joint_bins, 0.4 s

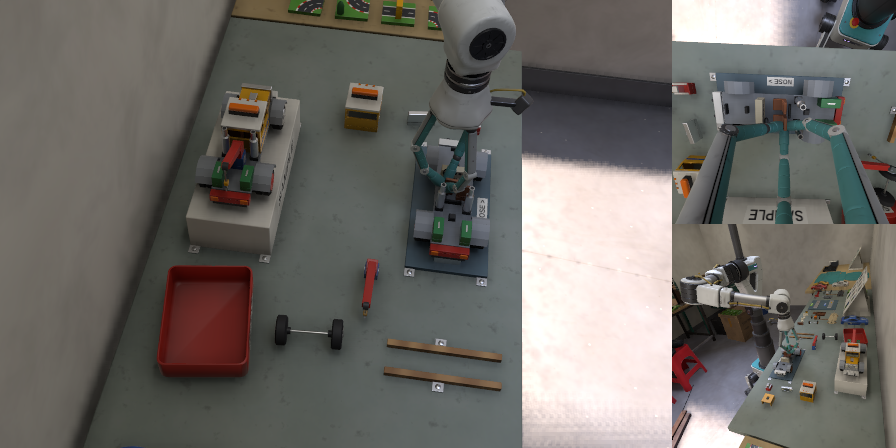R joints 103 57 -116 97 -86 73 141, 511 -276 78, 0 0 -100, 22 98 0, 0, tips 0 -6 199, 7 5 199, -4 3 197. Torso joints 358. Camera 372 553 1016, 22 -58 -79, -92 -39 3

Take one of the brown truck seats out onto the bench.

140 128 134 131 135 145 124 6 128 123 131 135 130 132 121 133 132 128
